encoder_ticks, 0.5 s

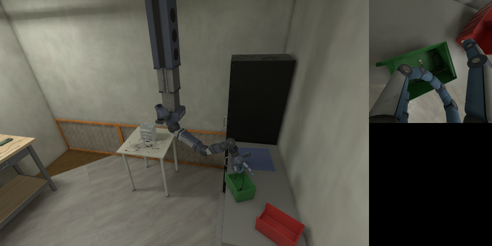R joints -76 62 73 0 -109 103, 158 619 1086, 11 42 -90, 89 -44 -10, 0, tips 0 -6 133, 90 0 145, 0 7 133, -89 0 145. Torso joints 353. Base. Camera 1258 651 2142, -79 -34 -50, -37 93 -6
1186,2751,2876,2049,810,3222,0,0,-6,133,90,0,145,0,7,133,-89,0,145,353,0,0,2048

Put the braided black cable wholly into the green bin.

1181,2680,2837,2046,886,3233,0,0,8,121,90,0,145,0,-14,115,-90,0,145,353,0,0,2048
